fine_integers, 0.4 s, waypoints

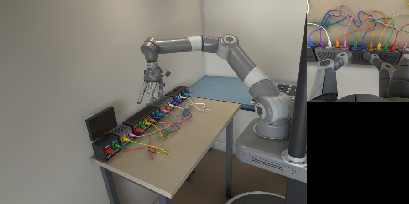R 650 61 175, 0 0 -100, -6 100 0, 34, tips 0 -30 176, 30 125 157, 0 27 178, -30 124 157. Base. Camera -143 940 653, 63 -67 -40, -76 -64 -13
64951,6051,17536,933,-31354,52,3360,0,-2960,17582,3034,12461,15705,0,2731,17801,-3034,12422,15744,0,0,0

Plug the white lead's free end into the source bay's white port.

63913,19746,19419,956,-31370,-29,3362,0,-2977,17576,3034,12490,15677,0,2743,17796,-3034,12450,15718,7,0,3
